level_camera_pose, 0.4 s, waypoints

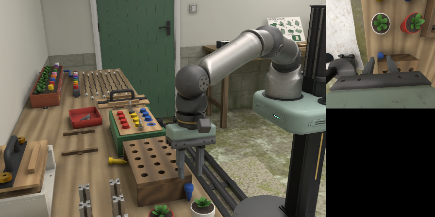R 55 400 669, -2 100 -9, -95 -5 -32, 36. Camera 486, -1 33 94, 100 3 0
R514600417498600491405495468036

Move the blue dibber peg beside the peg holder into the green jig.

R514609416498600491405495468036
